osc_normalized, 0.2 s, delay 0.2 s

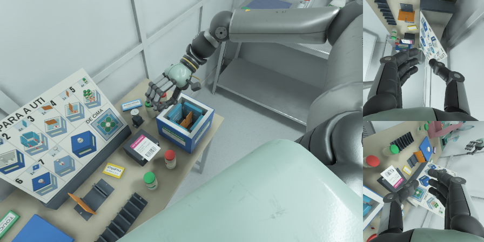R 468 -167 344, -15 83 -53, 10 55 83, 20, tips 0 -19 145, 23 18 147, 0 18 147, -23 18 147. L 442 461 411, 30 -64 -70, 91 42 0, 22, tips 0 21 145, 23 -19 146, 0 -19 146, -23 -19 146. Base. Camera 115 -37 786, 48 -30 -82, -53 -85 0

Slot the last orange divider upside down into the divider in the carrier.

[0.001, -0.017, 0.001, 0.007, -0.007, 0.000, 0.68, 0.000, 0.000, 0.000, 0.000, 0.000, 0.000, 0.000, 0.000, 0.000, 0.000, 0.000, 0.000, 0.000, -0.020, 0.007, 0.000, 0.000, 0.000, 0.66, 0.000, 0.000, 0.000, 0.000, 0.000, 0.000, 0.000, 0.000, 0.000, 0.000, 0.000, 0.000, 0.035, -0.255, 0.055]
